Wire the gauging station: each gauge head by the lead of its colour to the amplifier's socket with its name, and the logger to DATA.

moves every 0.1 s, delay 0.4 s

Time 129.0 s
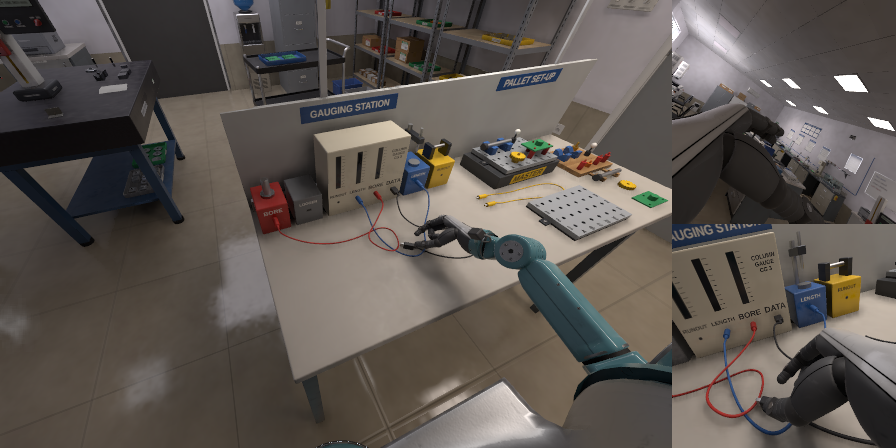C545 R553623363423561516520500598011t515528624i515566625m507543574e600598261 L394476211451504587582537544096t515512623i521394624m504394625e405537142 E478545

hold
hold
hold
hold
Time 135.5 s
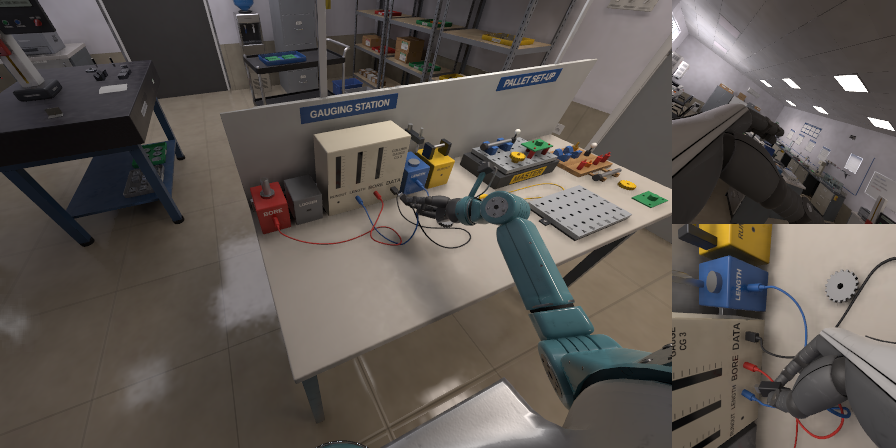C545 R547607382411507545527588540000t515537624i516560625m507544563e588601279 L394476211451504587582537544096t515512623i521394624m504394625e405537142 E478545

R497500509487507511500
R497500508488507510500
R498500507490506508500
R499500505493505506500
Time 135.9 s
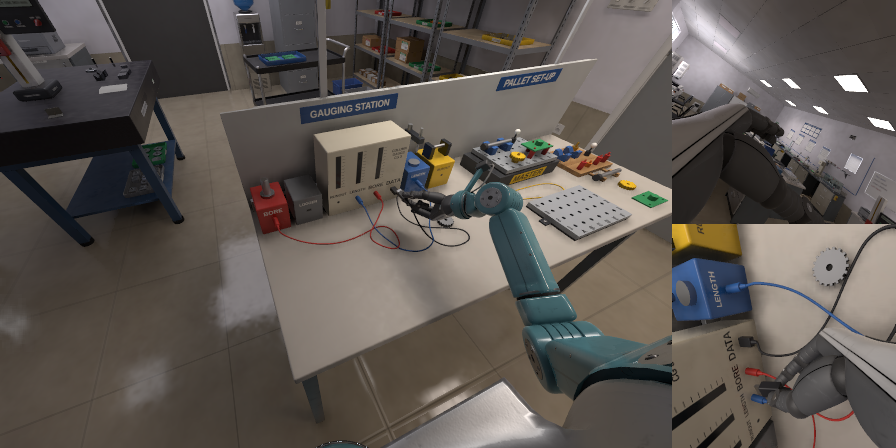C545 R546608387416503554516597519000t515537624i516560625m507544563e584601284 L394476211451504587582537544096t515512623i521394624m504394625e405537142 E478545

R499500503496503504500
hold
hold
hold
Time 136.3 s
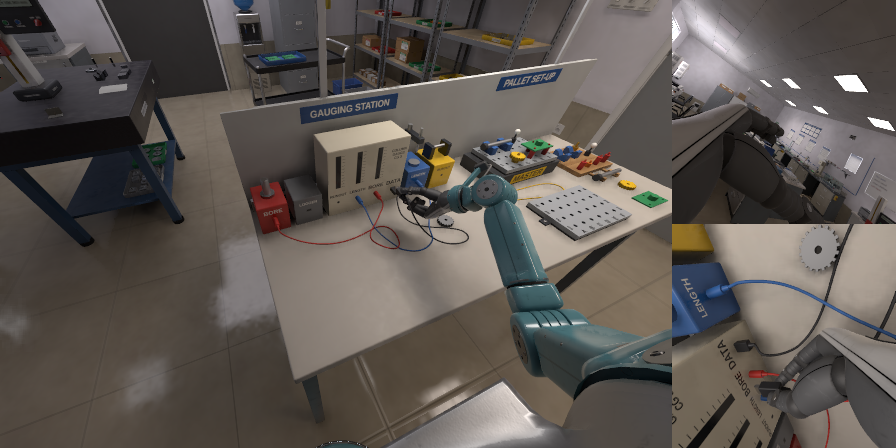C545 R545607390421501562503600502000t515537624i516560625m507544563e581600289 L394476211451504587582537544096t515512623i521394624m504394625e405537142 E478545

B500504500
B500513500
B500527500
B500540500
B500550500
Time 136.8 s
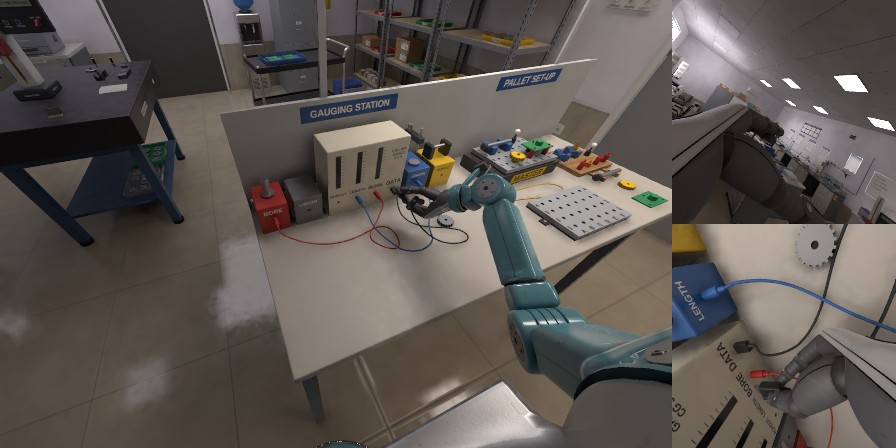C545 R545608391422501563501600500000t515537624i516560625m507544563e580600290 L394476211451504587582537544096t515512623i521394624m504394625e405537142 E478545

B500557500
B500561500
B500562499
B500558499
